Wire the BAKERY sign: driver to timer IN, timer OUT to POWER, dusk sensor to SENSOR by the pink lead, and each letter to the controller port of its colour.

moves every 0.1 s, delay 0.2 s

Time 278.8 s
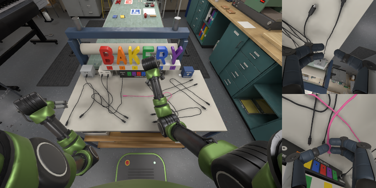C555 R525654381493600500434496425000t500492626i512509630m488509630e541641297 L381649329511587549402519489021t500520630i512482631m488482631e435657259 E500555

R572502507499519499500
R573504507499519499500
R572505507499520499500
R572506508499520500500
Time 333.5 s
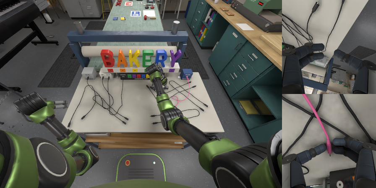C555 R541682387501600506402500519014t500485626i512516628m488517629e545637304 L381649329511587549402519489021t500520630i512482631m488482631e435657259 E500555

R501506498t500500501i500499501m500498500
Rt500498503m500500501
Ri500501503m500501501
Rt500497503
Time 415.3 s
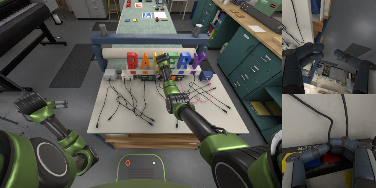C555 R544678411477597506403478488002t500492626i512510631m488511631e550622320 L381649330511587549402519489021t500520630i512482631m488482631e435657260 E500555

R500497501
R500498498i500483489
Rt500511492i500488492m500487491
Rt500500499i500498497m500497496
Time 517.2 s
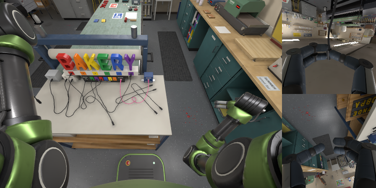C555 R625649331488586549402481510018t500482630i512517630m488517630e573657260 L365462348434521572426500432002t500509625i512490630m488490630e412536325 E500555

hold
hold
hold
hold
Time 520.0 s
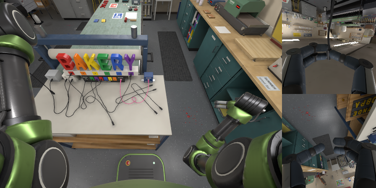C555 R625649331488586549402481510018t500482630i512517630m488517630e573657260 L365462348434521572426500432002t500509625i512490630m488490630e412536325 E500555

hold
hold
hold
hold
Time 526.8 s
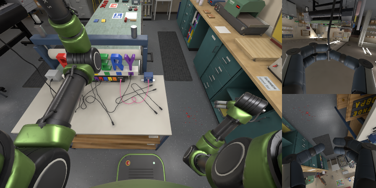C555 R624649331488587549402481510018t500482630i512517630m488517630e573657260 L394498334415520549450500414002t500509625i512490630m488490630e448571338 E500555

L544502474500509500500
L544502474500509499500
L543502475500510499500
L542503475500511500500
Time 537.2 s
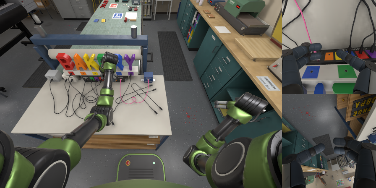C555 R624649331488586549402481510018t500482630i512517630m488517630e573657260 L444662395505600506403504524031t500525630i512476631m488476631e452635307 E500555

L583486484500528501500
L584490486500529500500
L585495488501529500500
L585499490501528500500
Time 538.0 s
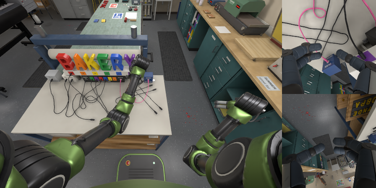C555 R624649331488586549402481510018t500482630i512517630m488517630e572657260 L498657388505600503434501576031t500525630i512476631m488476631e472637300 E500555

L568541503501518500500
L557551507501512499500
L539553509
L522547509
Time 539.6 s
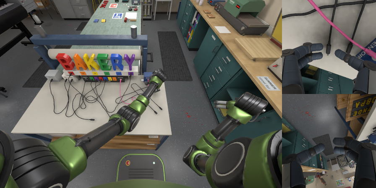C555 R624649331488586549402481510018t500482630i512517630m488517630e572657260 L530685391506600502459500591024t500521630i512480631m488480631e486629301 E500555

L499510499i500501500m500501500
L498507498
L498507497
L498508497
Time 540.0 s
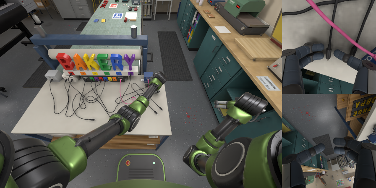C555 R624649331488586549402481510018t500482630i512517630m488517630e572657260 L531689391506600502460500592020t500518629i512482631m488482631e487629302 E500555

L498509496
L498509496
L498509496t500502502
Li500499501
hold
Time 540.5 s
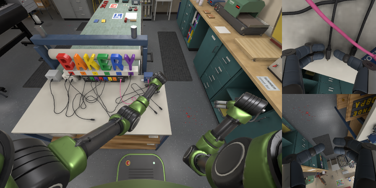C555 R624649332488586549402481510018t500482630i512517630m488517630e572657260 L531689392505600503460499592019t500518628i512483630m488482631e487629302 E500555

Lt500502503
L498509496499500500500
hold
Lt500502504
Lt500498503i500503501m500504500
Lt500497502i500504501m500505500
Lt500496501m500505500
Lt500496501i500505500m500505500
Lt500496501i500504501m500505500
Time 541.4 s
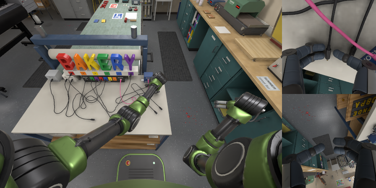C555 R624649332488586549402481510018t500482630i512517630m488517630e572657260 L531689392505600504460498592015t500517629i512484630m488485631e487629302 E500555

L498509496i500504501m500505500
Lt500502502i500504501m500499500
Lt500500501i500500501m500502499
Lt500498499i500501499m500503498
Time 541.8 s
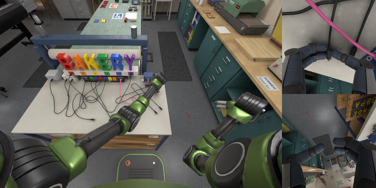C555 R624649332488586549402481510018t500482630i512517630m488517630e572658260 L531689392505600504460499592007t500513628i512489630m488489631e487629302 E500555

Lt500495498i500502499m500506497
Li500503499
hold
hold
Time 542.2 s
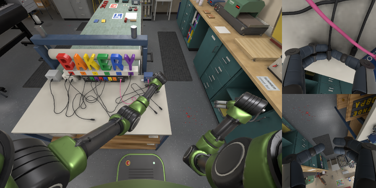C555 R624649332488586549402481510018t500482630i512517630m488517630e572657260 L531689392505600503460499592006t500512627i512489629m488489630e487629302 E500555

hold
L498504497t500497499i500502500m500504498
L498501498t500498500
L498498499i500501500m500503499
L499495499
Lt500499500i500501500
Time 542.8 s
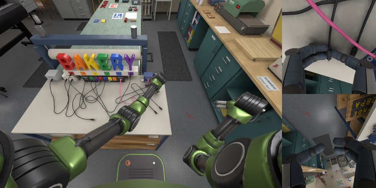C555 R624649331488586549402481510018t500482630i512517630m488517630e572657260 L531689391505600503460500592005t500512627i512490629m488489630e487629302 E500555

Lt500498500
L499497499
hold
hold
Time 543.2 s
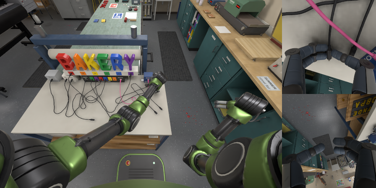C555 R624649331488586549402481510018t500482630i512517630m488517630e572657260 L531688391505600502460500592006t500513628i512489630m488489631e487629301 E500555

hold
Lt500492496i500505498m500507497
Lt500485489i500511494m500512493
Lt500480483i500516490m500517489
Lt500481485i500516490m500518489
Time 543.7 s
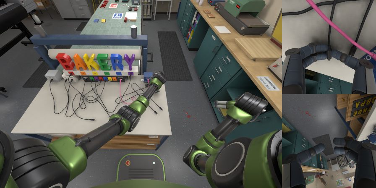C555 R624649331488586549402481510018t500482630i512517630m488517630e572657260 L530688391505600502460500592005t500512628i512490630m488490631e487629301 E500555

Lt500483487
Lt500485490m500518489
Lt500484489
Lm500518488
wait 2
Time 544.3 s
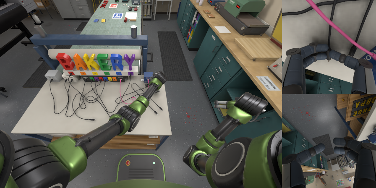C555 R624649331488586549402481510018t500482630i512517630m488517630e572657260 L530688391505600502460500592002t500509625i512490630m488490631e487629301 E500555

L499495499
L499491499
L499485499
L499479499
L500468500501500499500
L500455501503499498500
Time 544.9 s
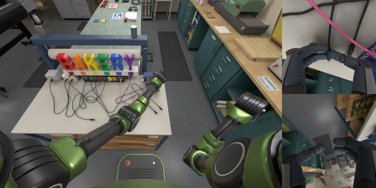C555 R624649331488586549402481510018t500482630i512517630m488517630e572657260 L530686391505600503460500592002t500509625i512490630m488490631e486629301 E500555

L501439502505498496500
L501427501507497494500
L501420500508496492500
L501417499510496491500
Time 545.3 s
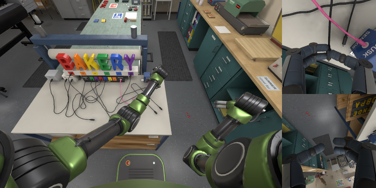C555 R624649331488586549402481510018t500482630i512517630m488517630e572657260 L531671392508600506459498591002t500509625i512490630m488490631e486630301 E500555

L500416498510495490500
L500416496511495490500
L499416495512495489500
L499416493513494488500
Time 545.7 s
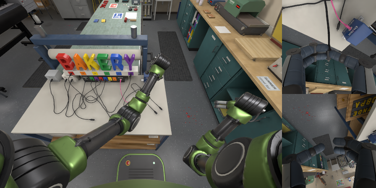C555 R624649331488586549402481510018t500482630i512517630m488517630e572657260 L532649392516597516455493589002t500509625i512490630m488490631e487629301 E500555

L498416492514494487500
L498416491514493486500
L497417491514493486500
L497417490514493485500
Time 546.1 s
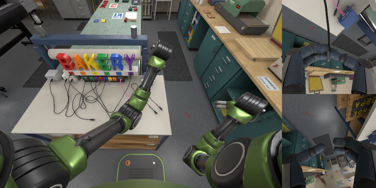C555 R624649331488586549402481510018t500482630i512517630m488517630e572657260 L532619391528590532447486584002t500509625i512490630m488490631e488627303 E500555

L497417489515493484500
L497417488515492483500
L496417487515492483500
L496418487515492482500
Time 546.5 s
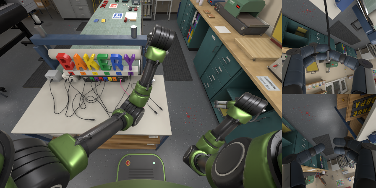C555 R624649331488586549402481510018t500482630i512517630m488517630e572657260 L532592389538578549438483577002t500509625i512490630m488490631e491622306 E500555

L496418486515492482500
L496418486515491481500
L496418486514491481500
L496418485513491481500
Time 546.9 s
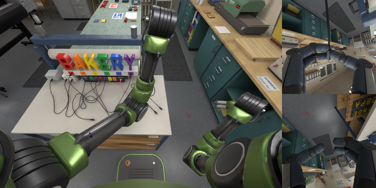C555 R624649331488586549402481510018t500482630i512517630m488517630e572657260 L531566385547561564428484568002t500509625i512490630m488490631e496615308 E500555

L496418485513492481500
L496418485512492481500
L496418486511493481500
L496418487510494483500
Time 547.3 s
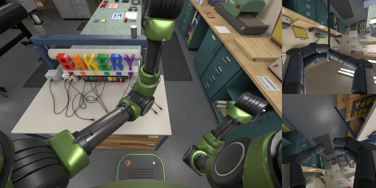C555 R624649331488586549402481510018t500482630i512517630m488517630e572657260 L530540382551540576420490559002t500509625i512490630m488490631e502604311 E500555

L496418488508495487500
L496420490505497492500
L496431492
L497445494
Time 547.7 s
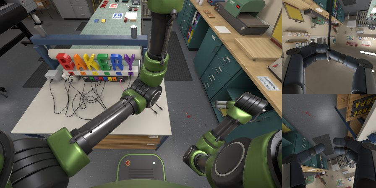C555 R624649331488586549402481510018t500482630i512517630m488517630e572657260 L530514378551523583415499553002t500509625i512490630m488490631e508589313 E500555

L497465496
hold
hold
hold
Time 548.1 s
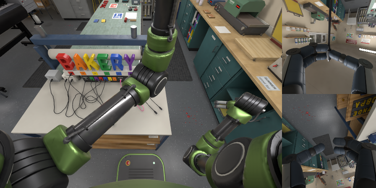C555 R624649331488586549402481510018t500482630i512517630m488517630e572657260 L529497377551521583415500552002t500509625i512490630m488490631e510572314 E500555

hold
hold
hold
hold
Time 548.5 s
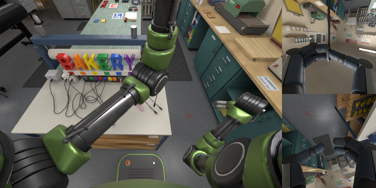C555 R624649331488586549402481510018t500482630i512517630m488517630e572657260 L529496377551521584415500552002t500509625i512490630m488490631e510570314 E500555

L498500497
hold
hold
L498499498
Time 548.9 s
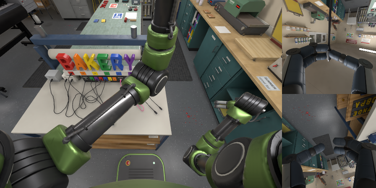C555 R624649331488586549402481510018t500482630i512517630m488517630e572657260 L529497377551521584415500552002t500509625i512490630m488490631e510570314 E500555

hold
hold
hold
hold
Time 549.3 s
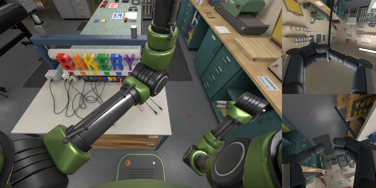C555 R624649331488586549402481510018t500482630i512517630m488517630e572657260 L529497376551521584415500552002t500509625i512490630m488490631e510570314 E500555

hold
hold
hold
hold
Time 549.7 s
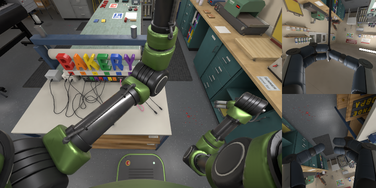C555 R624649331488586549402481510018t500482630i512517630m488517630e572657260 L529497376551521584415500552002t500509625i512490630m488490631e510570314 E500555

hold
hold
hold
hold
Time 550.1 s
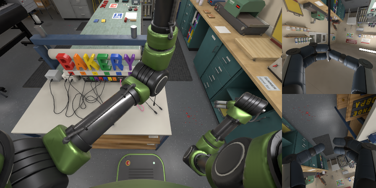C555 R624649331488586549402481510018t500482630i512517630m488517630e572657260 L529497376551521584415500552002t500509625i512490630m488490631e510570314 E500555

hold
hold
hold
hold
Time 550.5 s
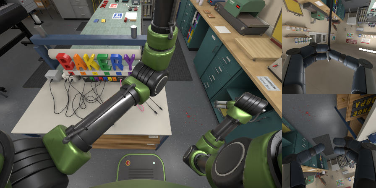C555 R624649331488586549402481510018t500482630i512517630m488517630e572657260 L529497376551521584415500552002t500509625i512490630m488490631e510570314 E500555

hold
hold
hold
hold
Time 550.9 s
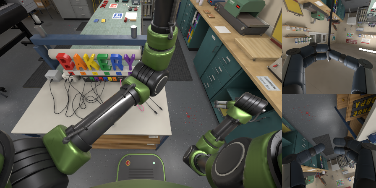C555 R624649331488586549402481510018t500482630i512517630m488517630e572657260 L529497376551521584415500552002t500509625i512490630m488490631e510570314 E500555

hold
hold
hold
hold
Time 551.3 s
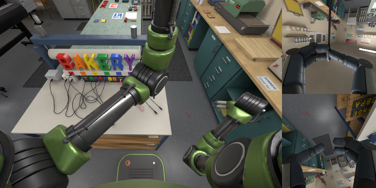C555 R624649331488586549402481510018t500482630i512517630m488517630e572657260 L529497376551521584415500552002t500509625i512490630m488490631e510570314 E500555

hold
hold
hold
hold
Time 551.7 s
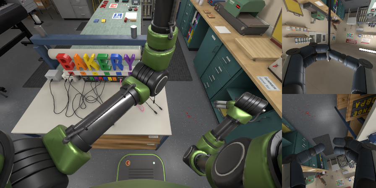C555 R624649331488586549402481510018t500482630i512517630m488517630e572657260 L529497376551521584415500552002t500509625i512490630m488490631e510570314 E500555

hold
hold
hold
hold
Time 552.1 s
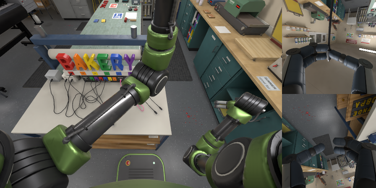C555 R624649331488586549402481510018t500482630i512517630m488517630e572657260 L529497376551521584415500552002t500509625i512490630m488490631e510570314 E500555

hold
hold
hold
hold
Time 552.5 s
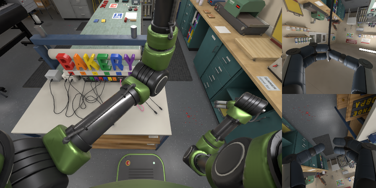C555 R624649331488586549402481510018t500482630i512517630m488517630e572657260 L529497376551521584415500552002t500509625i512490630m488490631e510570314 E500555

hold
hold
hold
hold
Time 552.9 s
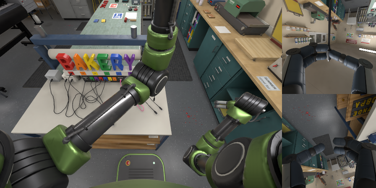C555 R624649331488586549402481510018t500482630i512517630m488517630e572657260 L529497376551521584415500552002t500509625i512490630m488490631e510570314 E500555

hold
hold
hold
hold
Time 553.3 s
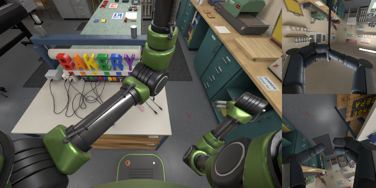C555 R624649331488586549402481510018t500482630i512517630m488517630e572657260 L529497376551521584415500552002t500509625i512490630m488490631e510570314 E500555

hold
hold
hold
hold
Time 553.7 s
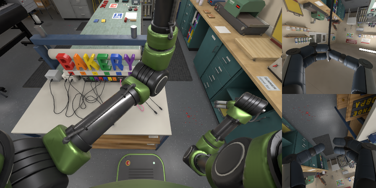C555 R624649331488586549402481510018t500482630i512517630m488517630e572657260 L529497376551521584415500552002t500509625i512490630m488490631e510570314 E500555

hold
hold
hold
hold
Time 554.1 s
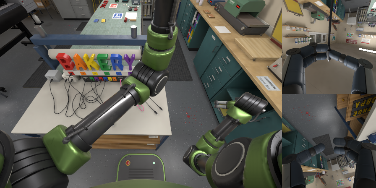C555 R624649331488586549402481510018t500482630i512517630m488517630e572657260 L529497376551521584415500552002t500509625i512490630m488490631e510570314 E500555

hold
hold
hold
hold
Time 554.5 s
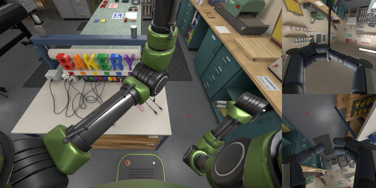C555 R624649331488586549402481510018t500482630i512517630m488517630e572657260 L529497376551521584415500552002t500509625i512490630m488490631e510570314 E500555

hold
hold
hold
hold
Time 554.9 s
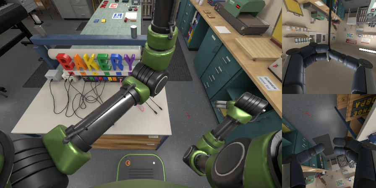C555 R624649331488586549402481510018t500482630i512517630m488517630e572657260 L529497376551521584415500552002t500509625i512490630m488490631e510570314 E500555

hold
hold
hold
hold
